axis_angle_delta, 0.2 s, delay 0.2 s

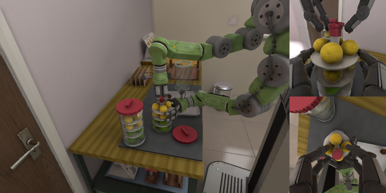R 482 204 207, 0 0 -100, 52 -85 0, 39, tips 18 -27 147, 18 27 147, -18 27 146, -18 -28 146. L 484 200 128, 69 72 -3, 72 -69 0, 100, tips 19 51 147, 18 -65 145, -18 -71 147, -18 71 147. Base. Camera 184 861 632, 45 -74 -50, -88 -47 -8

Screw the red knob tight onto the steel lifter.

right position: -0.1 -0.1 0.0; rotation: 0.00 0.00 1.00 42.0; gripper: 3.8; thumb: 0.0 0.0 0.1; index: 0.0 0.0 0.0; middle: 0.0 0.0 0.0; ring: 0.0 0.1 0.1
left position: 0.0 0.0 0.0; rotation: -0.32 -0.61 -0.72 0.2; gripper: 8.4; thumb: 0.0 -1.6 -0.1; index: 0.0 2.2 0.3; middle: 0.0 0.0 0.0; ring: 0.0 -0.1 0.0
